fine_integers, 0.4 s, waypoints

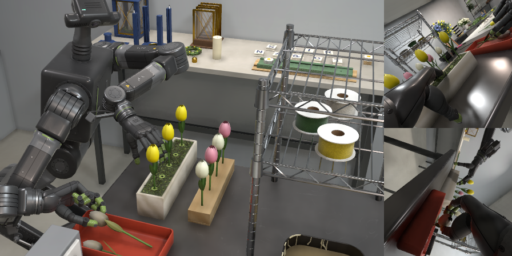R 250 -589 67, 91 -19 -37, 23 97 6, 25, tips 15 26 124, 24 66 125, 6 65 125, -10 42 56, -22 42 51. L 322 -311 55, 34 -31 -89, -65 60 -46, 96, tips 15 12 123, 21 -108 123, 4 -107 125, -13 -107 122, -28 -104 102. Camera 577 -1494 840, -9 87 -49, 99 10 0
24987,-58929,6699,2627,19342,-997,2472,1538,2592,12414,2373,6621,12540,622,6509,12492,-999,4237,5607,-2195,4215,5101,32226,-31070,5456,-11525,26406,-6394,9600,1501,1213,12303,2110,-10790,12327,412,-10652,12522,-1255,-10690,12154,-2816,-10436,10223

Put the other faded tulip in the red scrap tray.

24683,-58968,5769,2439,18881,-1050,1007,1730,4621,11855,2204,5454,12212,596,5613,12150,-1005,4297,5601,-2160,4215,5088,32256,-31054,5292,-11519,26458,-6308,9600,1502,1196,12309,2223,-11034,12148,449,-10417,12603,-1256,-10692,12153,-2815,-10435,10223
